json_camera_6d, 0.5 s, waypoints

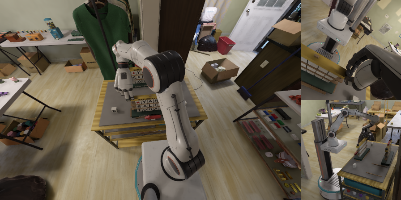R -136 -31 707, 0 61 80, 7 79 -60, 25, tips 20 42 177, 33 88 178, 9 88 178, -14 61 80, -32 59 72. Base. Head -6 53. Camera 798, 0 -60 -80
{"arm": {"position": [-0.136, -0.031, 0.707], "rotation": [0.997, -0.060, 0.043, 0.074, 0.793, -0.604], "gripper": 0.025, "thumb": [0.020, 0.042, 0.177], "index": [0.033, 0.088, 0.178], "middle": [0.009, 0.088, 0.178], "ring": [-0.014, 0.061, 0.080], "little": [-0.032, 0.059, 0.072]}, "base": [0.000, 0.000, 0.000], "head": [-0.107, 0.924]}

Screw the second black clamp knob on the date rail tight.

{"arm": {"position": [-0.136, -0.030, 0.707], "rotation": [0.802, -0.474, 0.362, 0.597, 0.636, -0.489], "gripper": 0.041, "thumb": [0.022, 0.035, 0.177], "index": [0.033, 0.097, 0.178], "middle": [0.009, 0.098, 0.178], "ring": [-0.014, 0.058, 0.090], "little": [-0.030, 0.056, 0.082]}, "base": [0.000, 0.000, 0.000], "head": [-0.108, 0.924]}
